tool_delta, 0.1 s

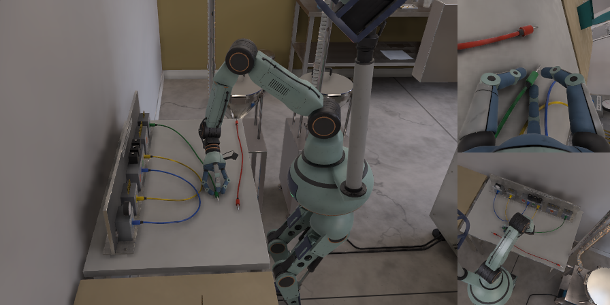R -22 985 1183, 14 54 -83, -81 -42 -41, 30, tips 0 -23 147, 20 11 147, -20 12 147. Base. Camera 1856, 1 57 82, 100 -2 0

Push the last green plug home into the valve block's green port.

R499499501500500500501t500499501i500500500m500499499 B500500500
